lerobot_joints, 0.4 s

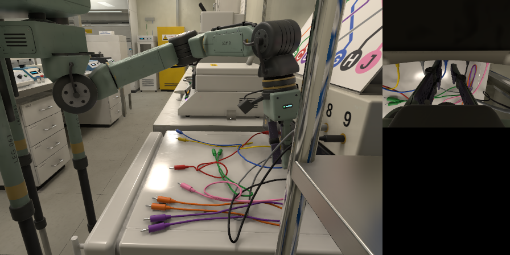R joints -36 108 87 94 -103 -82 -64, 782 -137 80, 18 -9 -98, 8 -99 10, 20. Torso joints 618. Base. Camera 638 -609 309, -12 94 -33, 99 13 0
{"j1.pos": -36.2, "j2.pos": 108.5, "j3.pos": 87.3, "j4.pos": 94.0, "j5.pos": -102.5, "j6.pos": -81.6, "j7.pos": -63.8, "grip.pos": 17, "t1.pos": 618.2, "forward.pos": 0.0, "left.pos": 0.0, "turn_left.pos": 0.0}

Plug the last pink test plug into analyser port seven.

{"j1.pos": -40.2, "j2.pos": 107.5, "j3.pos": 80.8, "j4.pos": 100.0, "j5.pos": -106.3, "j6.pos": -84.8, "j7.pos": -42.0, "grip.pos": 17, "t1.pos": 617.7, "forward.pos": 0.0, "left.pos": 0.0, "turn_left.pos": 0.0}
